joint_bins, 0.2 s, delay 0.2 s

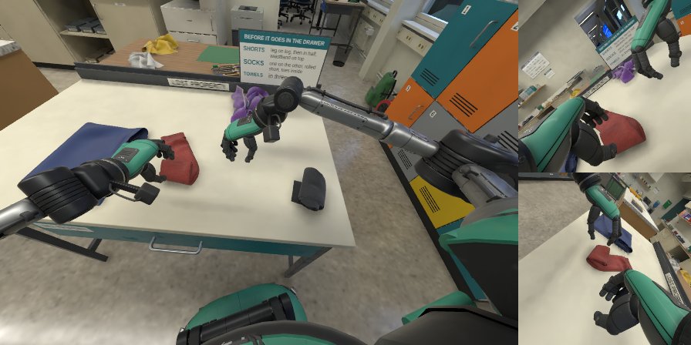R joints 73 52 -64 111 81 -62 -9, 498 -91 860, -1 0 -100, 47 88 -1, 28, tips 15 25 124, 21 68 126, 4 68 126, -13 69 122, -27 70 109. L joints 57 63 -63 132 21 -49 57, 509 106 863, 36 -16 -92, -84 37 -39, 44, tips 15 -18 124, 21 -76 125, 4 -77 125, -13 -76 122, -28 -79 109. Torso joints 189. Base. Head -17 41. Camera 162 -25 1227, 58 -22 -79, -29 -96 6

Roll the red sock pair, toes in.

128 128 128 128 128 128 128 73 128 128 128 128 128 128 128 128 128 128 128 128 128 128 128 110 127 131 126 91 139 147 117 128 128 128 128 128 128 128 128 128 128 128 128 128 128 128 128 128 128 128 128 128
